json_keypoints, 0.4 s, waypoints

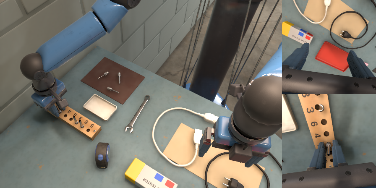R 442 -564 38, 0 0 -100, 94 -34 0, 20. L 562 -41 229, 0 0 -100, 0 100 0, 94. Base. Camera 799 -189 745, -57 -12 -82, -23 97 1
{"right": {"points": [442.1, -564.3, 157.9, 423.4, -557.6, 37.9, 460.9, -571.0, 37.9]}, "left": {"points": [561.8, -41.3, 349.1, 561.8, 15.7, 229.1, 561.8, -98.3, 229.1]}, "base": [0.0, 0.0, 0.000]}

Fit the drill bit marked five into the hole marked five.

{"right": {"points": [442.5, -564.5, 157.8, 433.1, -561.1, 37.8, 451.9, -567.9, 37.8]}, "left": {"points": [562.0, -41.3, 349.1, 561.9, 15.7, 229.1, 561.9, -98.3, 229.1]}, "base": [0.1, 0.2, 0.000]}
